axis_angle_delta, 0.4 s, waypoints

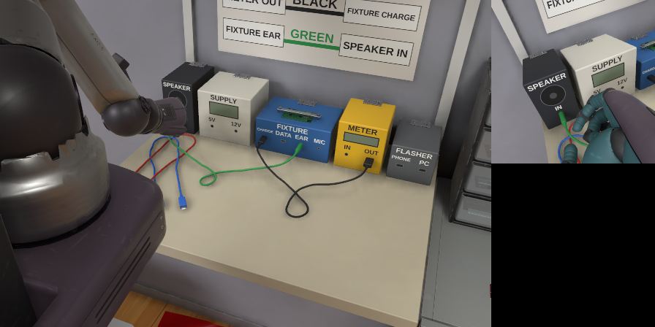R 572 128 83, 52 56 -64, 74 -67 1, 8, tips 18 31 106, 18 64 108, 7 44 74, -10 41 66, -21 40 59. Base. Camera -256 -306 579, 80 23 -55, 28 -96 1

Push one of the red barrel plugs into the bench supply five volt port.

position: -3.1 0.2 -0.1; rotation: -0.22 0.11 0.97 30.7; gripper: 0.8; thumb: 0.0 0.0 0.1; index: 0.0 0.0 0.0; middle: 0.0 0.0 0.0; ring: 0.0 0.0 -0.1; little: 0.0 0.0 0.0
base: 0.0 0.0 0.0
